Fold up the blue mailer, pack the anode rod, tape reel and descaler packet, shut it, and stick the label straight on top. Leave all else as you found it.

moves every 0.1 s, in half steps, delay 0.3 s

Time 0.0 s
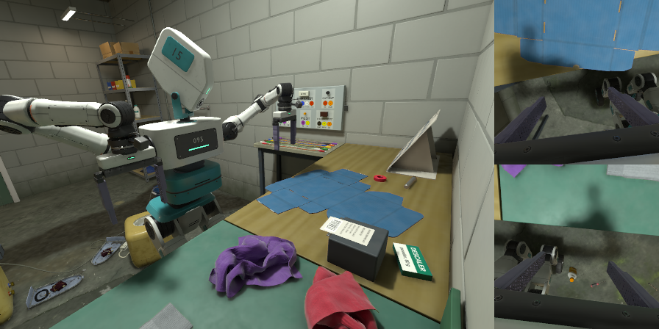C519 R420583386500600500431500428128e346512397 L543577518500600500431500428128e519528587

hold
R500496500 L500496500
R500484500e500484500 L500484500e500484500
R500468500e500466500 L500468500e500468500
R500456500e500458500 L500456500e500456500
R500448500e500456502 L500448500e498450498
R500452500e500456502 L500452500e498454500
R500458500e500458500 L500458500e500458500
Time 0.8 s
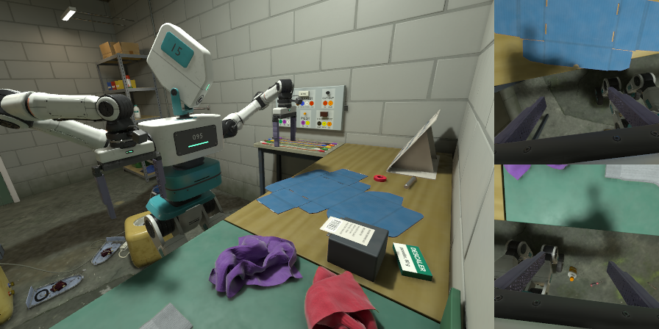C519 R420579386500600500431500428128e346508397 L543573518500600500431500428128e519524587

R500460500e500460500 L500460500e500460500
R500462500e500460500 L500462500e500460500
R500460500e500460500 L500460500e500460500
R500462500e500460500 L500462500e500462500
R500472500e500464498 L500472500e504468501
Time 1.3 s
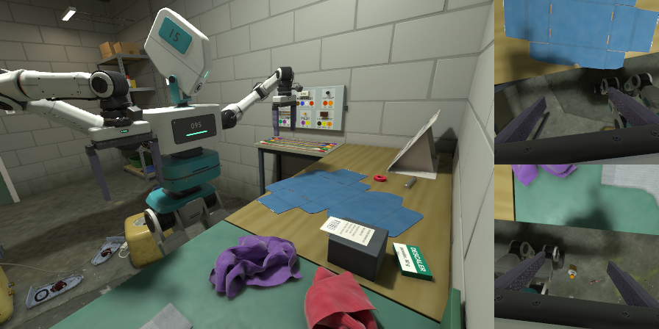C519 R420564386500600500431500428128e346496397 L543558518500600500431500428128e518511587

R500486500e499478496 L500488500e503484503
R500498500e498494498
hold
hold
hold
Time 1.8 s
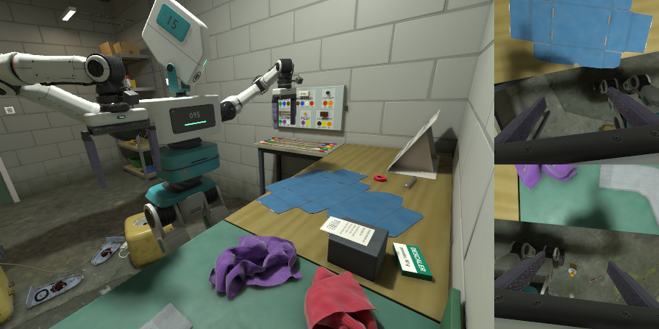C519 R420557386500600500431500428128e346487397 L542552518500600500431500427128e519502587

L500498500
hold
L502500500
L503504503498498502500
L505508503495494503500e498512508
L507508504493494503500e496512509
L507510504493494505500e498518510
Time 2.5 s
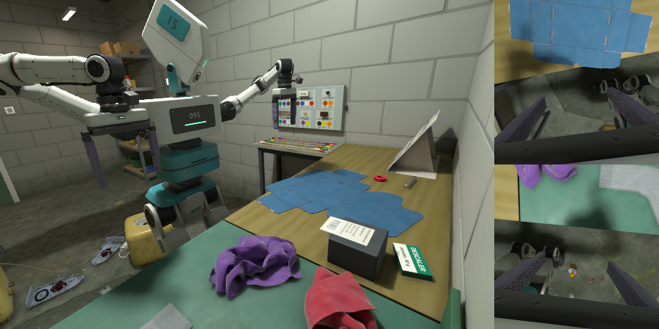C519 R420557386500600500431500428128e346487397 L543551518500600500431500428128e519502587

L509514504493492505500e500524510
L510518502492492507500e499526512
L510520500490492508500e502530509
L511524498490492508500e505534507
L511526494490492508500e507538506
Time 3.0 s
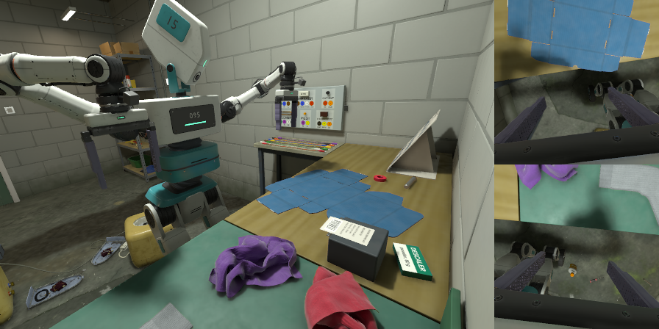C519 R420557386500600500431500428128e346487397 L544554519497600494435494424128e519508590

L510528490490494508500e510540502
L508530483490496508500e510538500
L507532477490498508500e516540493
L506532473492498510500e521542488
L505532466492500509500e524536485
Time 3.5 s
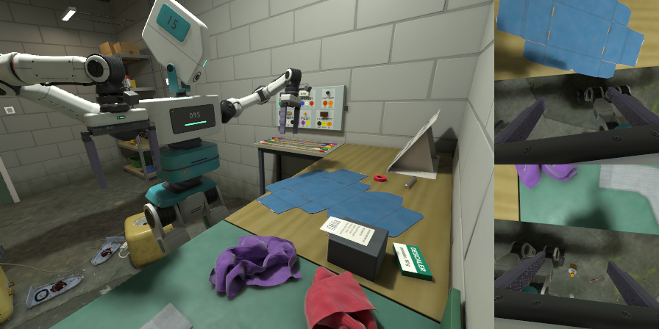C519 R420557386500600500431500428128e346487397 L548561518489598483442480421128e520518592

L506532462492502507500
L504530460494504507500
L503528458497506505500e531530470
Re500496500 L503524456500506502500e530512466
Re500500502 L504520454502508500500e528500465
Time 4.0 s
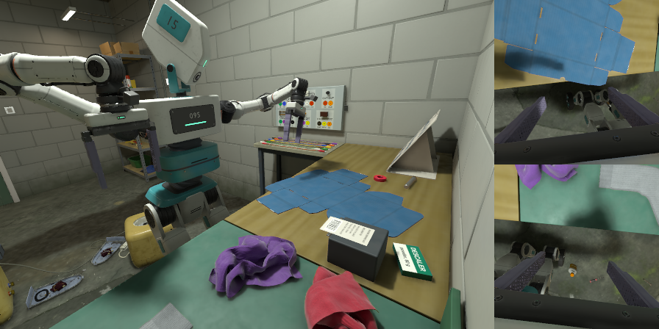C519 R420557386500600500431500428128e346487397 L549570509481595475445469423128e525528588

L504518452502508498500e534498458
Re502500500 L506518452505510497500e532492456
Re500500500 L508514461507508495500e525484460
Re500500500 L511508470508508493500e522480464
L514506474508506490500e518478465
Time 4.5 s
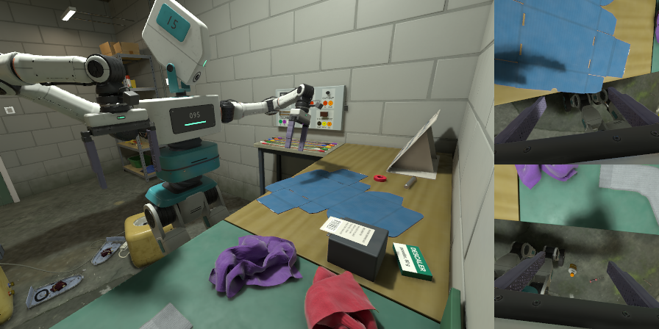C519 R420557386500600500431500428128e346487397 L550576498477594476441467426128e533532578

L517504479508506490500e513472470
L518500483510504490500e513470470
L521496488511502488500e510470472
L522496494509502488500e504464480
L523494499509502488500e501466484
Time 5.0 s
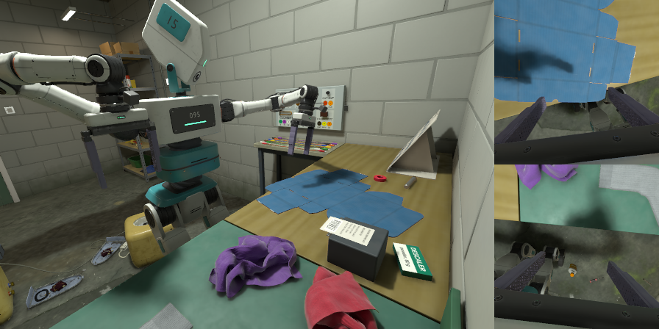C519 R420557386500600500431500428128e346487397 L553579489481597484434476429128e539526568

L522492501509500488500e501472484
L522492501508500490500e501476486
L520492502506500491500e500480490
L518492504506500493500e497478495
L513494505506498493500e497480495
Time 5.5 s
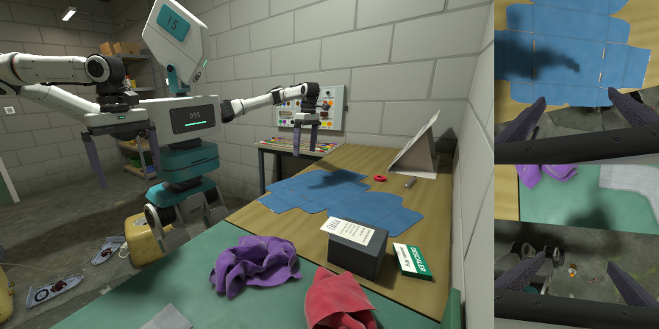C519 R420557386500600500431500428128e346487397 L560577487493600495431491428128e541517562

L508494502
L504498501500500498500
hold
hold
hold
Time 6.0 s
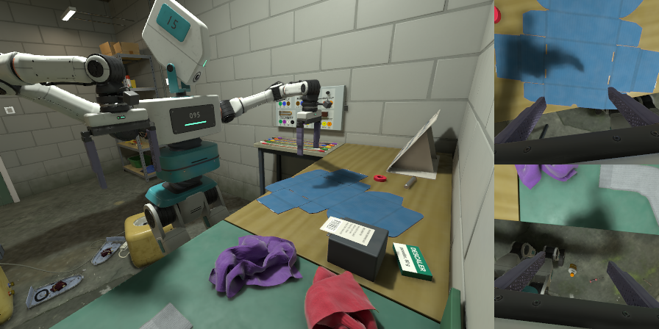C519 R420557386500600500431500428128e346487397 L564576488499600500431500427128e541512559

hold
R498500498500502498500
R497500493501506496500
R494502489503508495500
R493504486504510493500
R494508482504514489500e473530500
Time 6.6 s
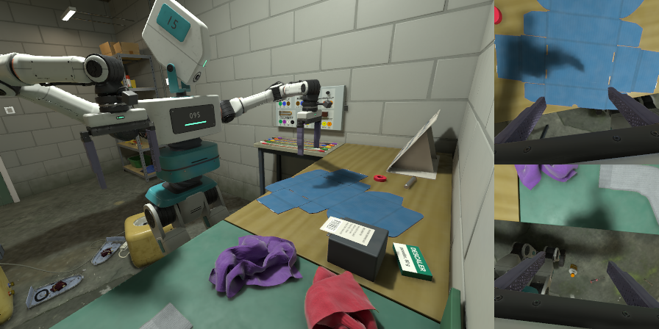C519 R420557386501600500431501428128e346487397 L564576488500600500431500428128e541512560

R494510482507516487500
R494514480509516486500
R496518479511516486500
R502524482514516485500
R509528488514516485500
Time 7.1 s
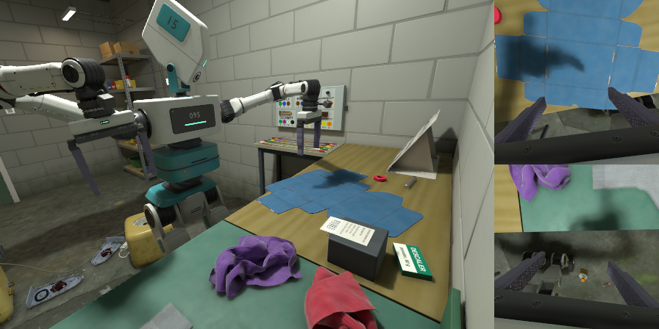C519 R418559381512599505422512438128e339495397 L564576488500600500431500428128e541512560

R516532491516514483500e489570485
R528536496518510483500e499582477
R538540502517506485500e510584472
R549542509517502487500e524578466
R562540517517498489500e537578463
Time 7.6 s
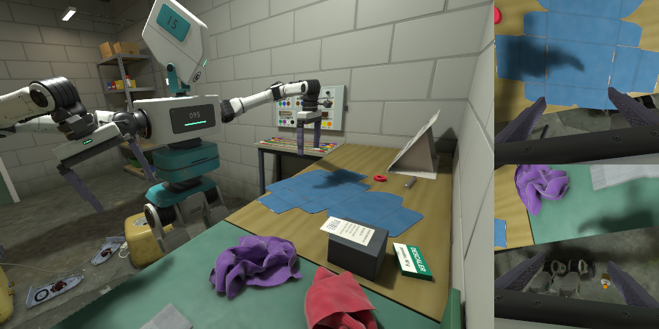C519 R420566377527595515418531452128e333514393 L564575488500600500431500428128e541512560

R571538523516496491500e552570460
R577530531513492495500e562554460
R576518535511488498500e570538460
R572510538506486501500e574522463
R568504537502486502500e575512467
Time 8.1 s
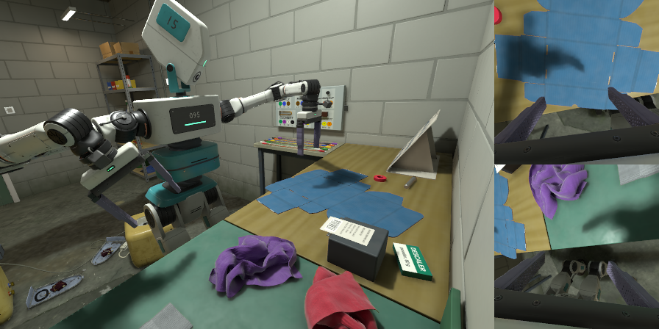C519 R438578381538587532423549459128e341536384 L564576488500600500431500428128e541512560

R564500536499486506500e578502470
R560500535496486507500e582488473
R554500532492484510500e581478476
R549498529487484512500e582466481
R542496521483488511500e574458487
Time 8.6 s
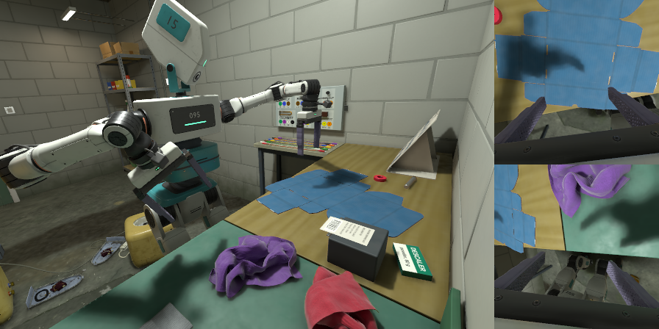C519 R457580392529587540427547450128e363542374 L564575488500600500431500428128e541512560

R535496516479490512500e567452492
R529494508479490512500e562448499
R524494503479492512500e557452502
R519494496478494509500e548450506
R516492493478496509500e541450509
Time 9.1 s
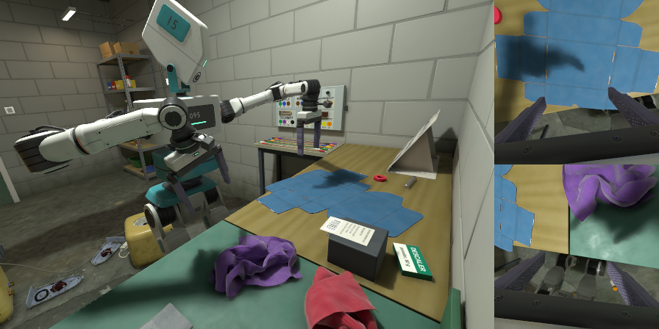C519 R469579398514595529430530435128e385532369 L564576488500600500431500428128e541512560

R512490490480498508500e534454511
R511490488482498506500e528462510
R506492489484500507500e523470509
R504494491487500505500e518470510 L500500500
R504496493491500502500e511482506
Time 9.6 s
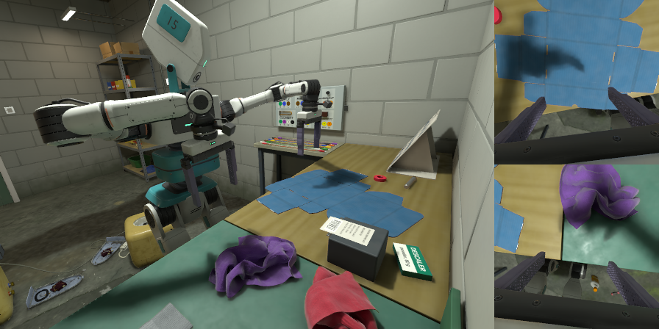C519 R473577396503600509431509428128e398518371 L564576488500600500431500428128e541512560

R503496497496500501500e505490503
R500498498
hold
hold
B500500499
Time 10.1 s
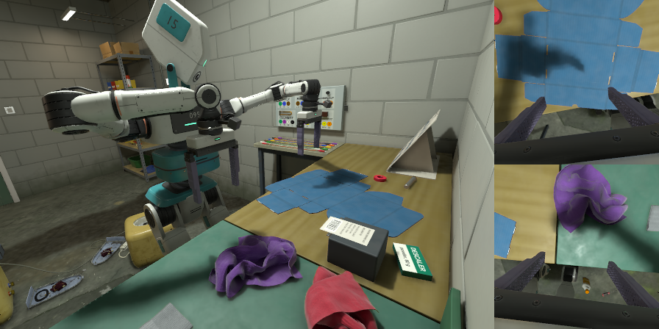C519 R474576394500600500431500428128e402512373 L564575488500600500431500428128e541512560

B499500495
B498500490
R498500500 B497500483
B497500477
B496500471
L500500498 B495500465
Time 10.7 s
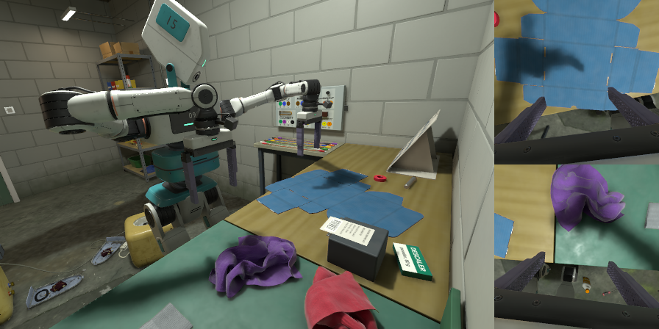C519 R472575394500600500429500429128e400512374 L564576486500600500429500429128e541512558

R498500500 B494500459
B493500454
B492501449
L498500500 B491501444
B491501440
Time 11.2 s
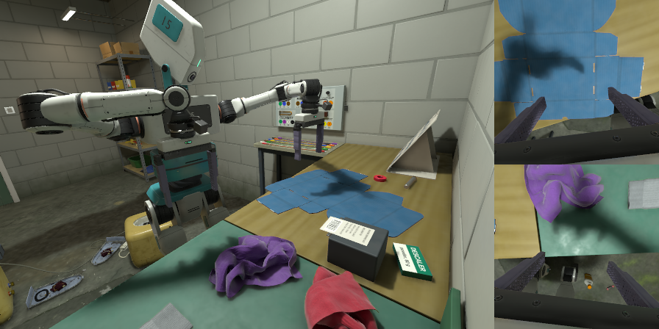C519 R455576389500600500420500439128e383512379 L559576468500600500421500439128e546512544

R498500500 B490500436
L500500498 B489500432
B489501428
B489501425
L500500500 B489501423
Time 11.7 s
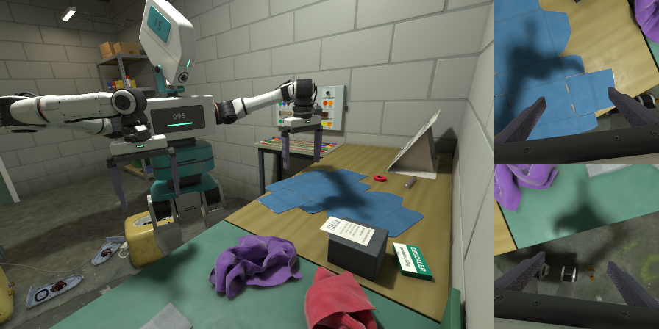C519 R426576388500600500409500459128e354512394 L544576441500600500409500459128e550512519

B488501421
B487501419
B487501418
B488501418
B488501418
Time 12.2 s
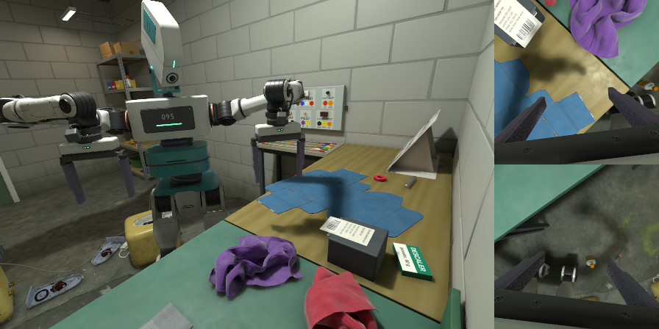C519 R388576396500600500401501488128e322512422 L517576411500600500401500488128e546512485

B487501418
B487501418
B488501419
B488501421
B489501423
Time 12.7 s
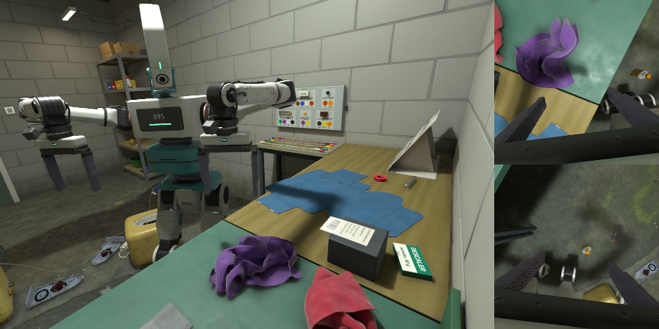C519 R353576417501600500402501520128e298512462 L481576390500600500402500520128e530512451

B489501426
B489500429
B489500432
B490501436
B491501440
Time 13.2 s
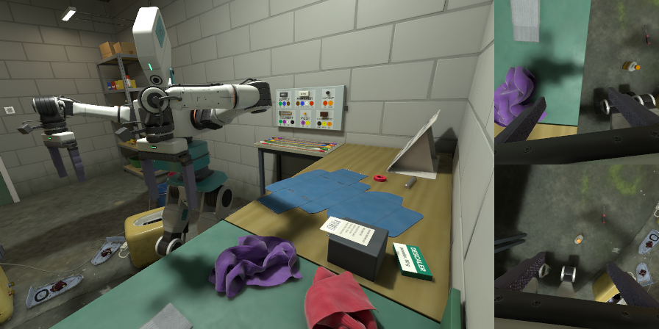C519 R328576445501600500412501548128e289512505 L441576382500600500412500548128e507512425

B492500444
B493500449
B493500455
L502500498 B494500460
B495500466
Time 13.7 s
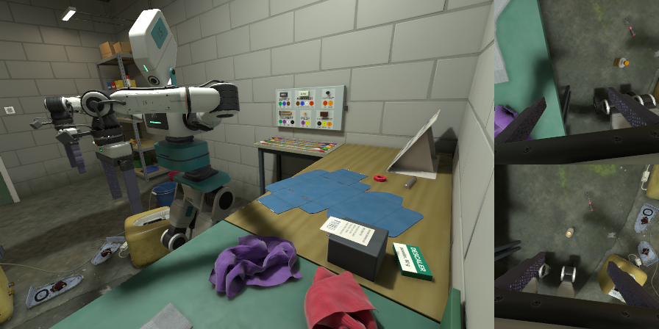C519 R314576472501600500426501567128e291512541 L410576384500600500426500567128e483512410

R500500498 B495501471
B496501477
L502500500 B498500483
R500500498 L502500500 B499499490
hold
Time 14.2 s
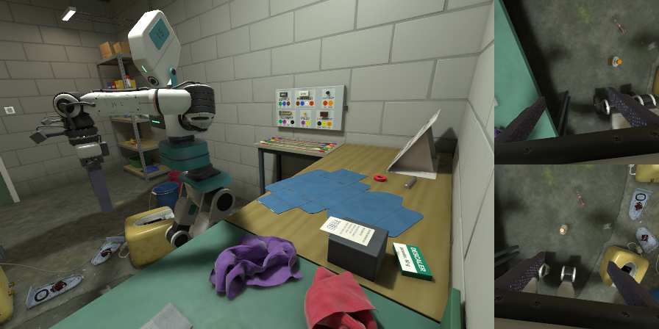C519 R310576488501600500435501576128e296512562 L394575388500600500435500576128e467512404

B495500502
B486500507
B476500513
R503498503500500502500 B466500518
B458499522
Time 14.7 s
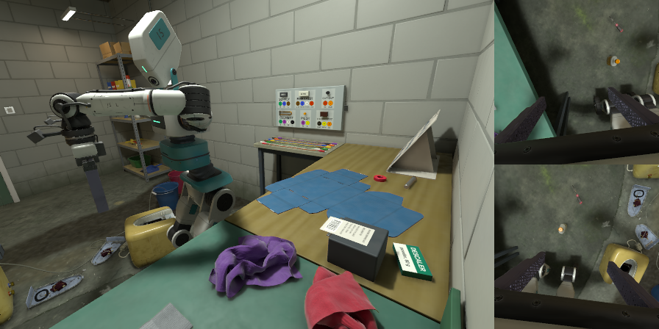C519 R310576492501600500438500578128e298512566 L391576390500600500438500578128e464512404

L504500501 B450499526
R500498500 B444499530
B439498533
B436498534
L500498500 B434498535
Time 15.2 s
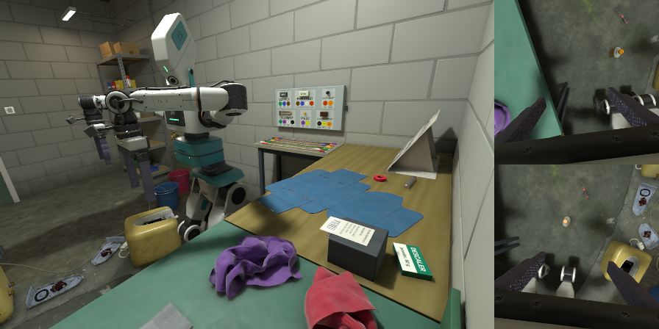C519 R331576497500600500432500573128e312512570 L420576403500600500431500573128e489512420

B434498535
B436498535
B440498533
B444498530
B450498527
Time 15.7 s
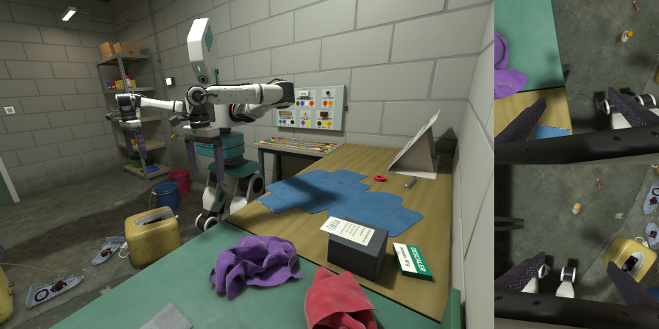C519 R360575509500600500423500564128e334511579 L461575426500600500423500564128e530512454

B457499523
B466500518
R498502500 L497502497 B475500513
B485500508
B495500504
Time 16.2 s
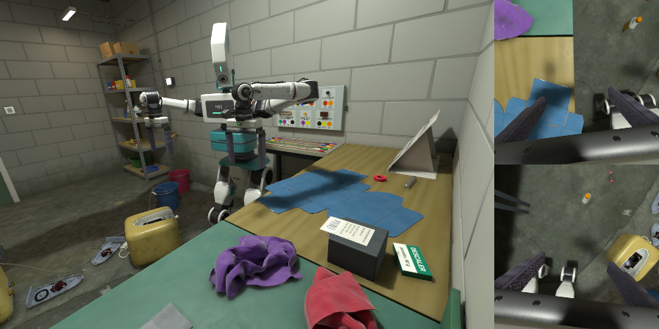C519 R387575523500600500416500554128e352511589 L497575453499600500416500554128e561512487

B502500506
B506500513
B508500522
L502500500 B510500531
R502500498 B512500540
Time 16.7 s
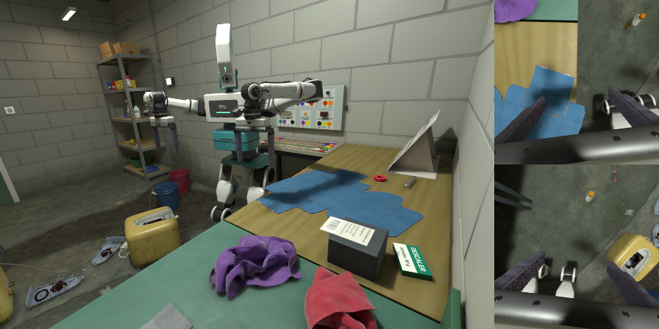C519 R392576524500600500414500552128e356512591 L503575457500600500414500551128e568512496

L502500500 B515501548
B517501555
R500500498 B519501561
B521501566
R500500500500498500500 L502500500 B523502571
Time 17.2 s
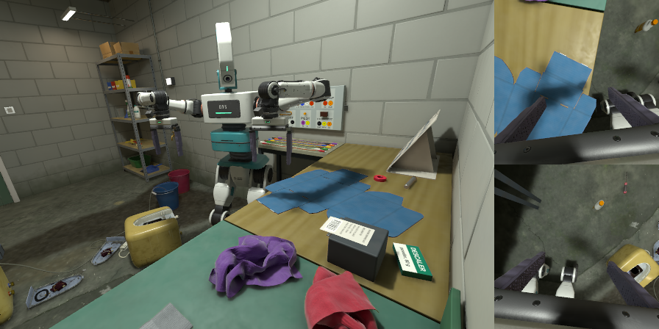C519 R402575505500600500408500538128e356512568 L522575456500600500408500538128e578512502

B524502575
R502500498 B525502577
B525502579
B525502579
B525502579
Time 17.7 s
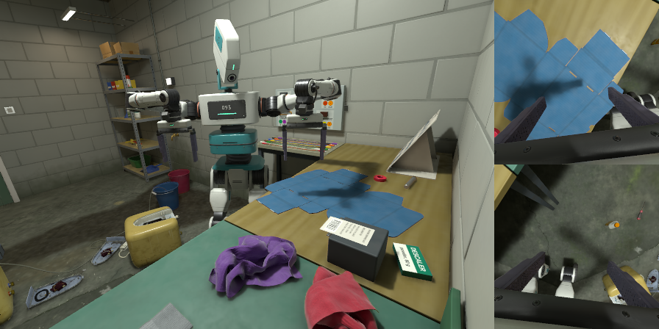C519 R426575476500600500401500511128e364512525 L555575460500600500401500512128e596512520

B525502578
B525501575
B523501572
B521501567
B520501562
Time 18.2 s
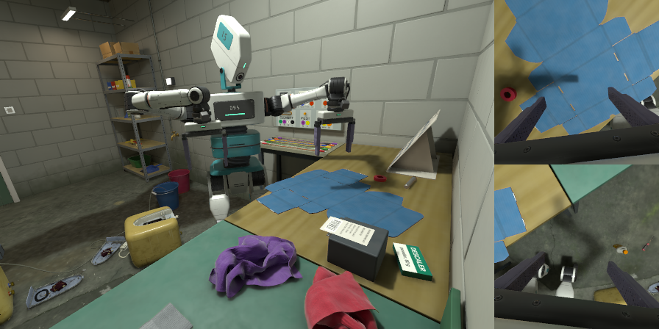C519 R461576451500600500402500481128e387512480 L589575476500600500402500481128e610512545

L500500500 B518501556
R498500500 B516501549
B513501541
L498500500 B511500533
B508500525
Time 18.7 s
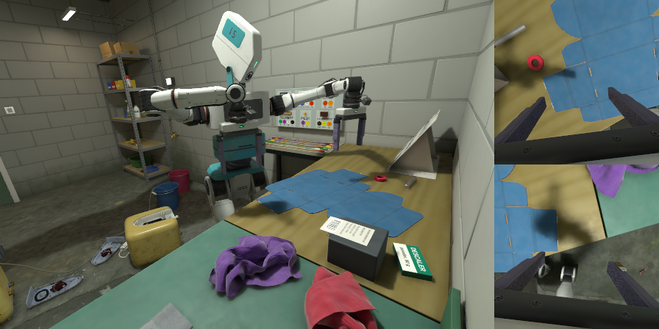C519 R491576441500600500409500459128e416512449 L609575493500600500408499460128e615512568

R498500500 L498500498 B505500516
R498500500500502500500 B502500507
hold
R498500500
hold
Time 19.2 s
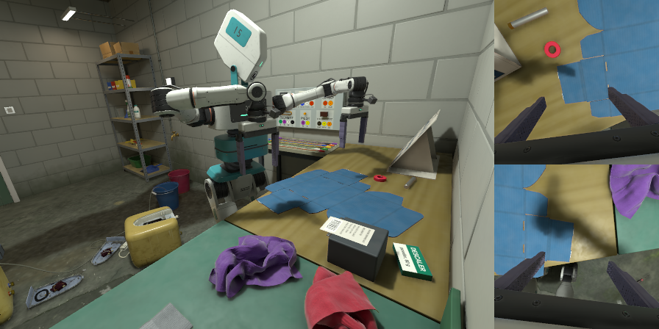C519 R507575438500600500414500449128e432512438 L619576504500600500414500449128e616512579

hold
R511538504500498498460 L510538508500500502460
R521578509503498495460 L521576519497498505460
R525592509504498493460 L526592522496498507460
R525588509504498493500 L524588522497498505500
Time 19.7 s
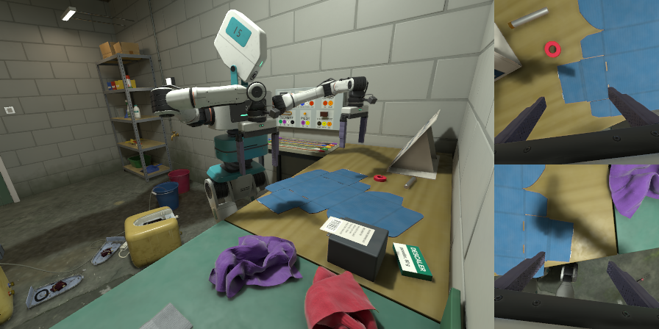C519 R507576438500600500414500449128e432512437 L619576504500600499414500449128e615512579

R521582509503498495460 L519580518497498503460
R517572506501498494460 L517574514497498503462e500514508
R511562504501498496462e509524496 L512564509e499508504
R505550503 L507548506
R504528501 L503528505498500500500
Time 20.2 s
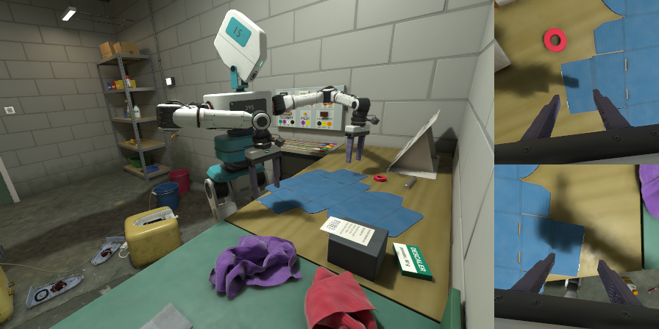C519 R513600441505600504415506448088e435523435 L625600510494600497415493448056e617522585

hold
hold
hold
hold
hold
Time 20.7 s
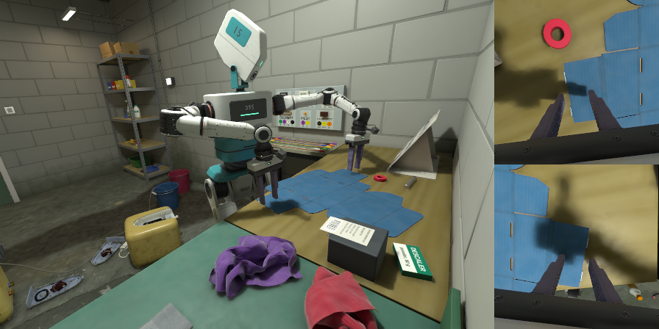C519 R515609441506600504416507447050e437528435 L627609511493600496415492448050e617524585

R500510500 L498512498
R502524500 L498524498
R503530503 L498528500
R503526503 L498526500
R500514500 L500516498
hold
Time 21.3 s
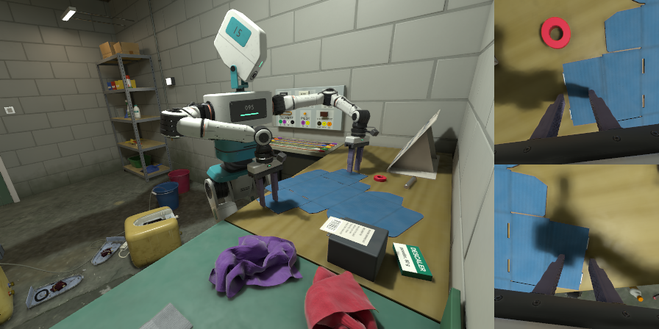C519 R515612441506600504416507447050e437529435 L626612511494600496415492447050e617524585

R500510500
L500508500500500502500
hold
R500508500
R504506501 L497506497
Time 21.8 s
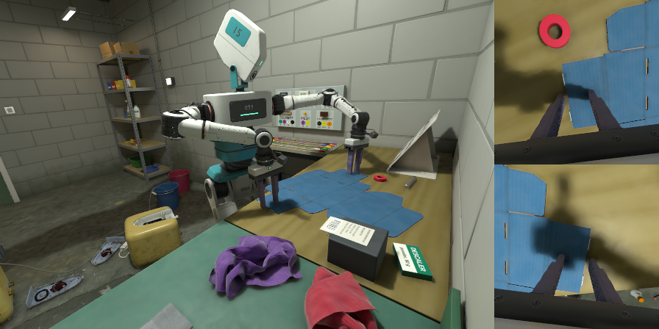C519 R515614441506600503415507447050e438530435 L626614511494600496415493447050e617525583

R507502504 L495502495
R513504507 L490504492
R516506510 L484506490
R516504510 L484504490
R514500509503500497500 L487500493
R511488506 L489488494
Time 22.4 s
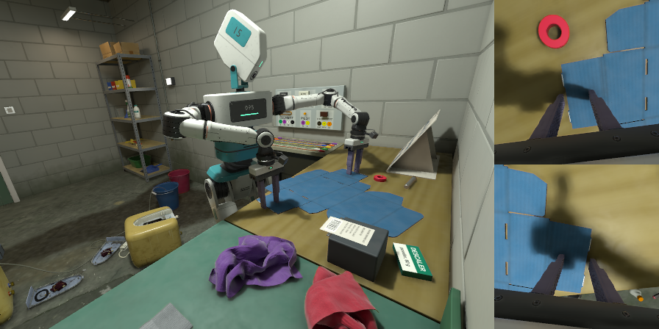C519 R516614442505600503415506447052e439530435 L626614510495600497415494447051e617525583

R511472506 L489472494
R514462509 L486462491
R518460512 L482462488
R525462518 L477464485
R528462520 L471464483
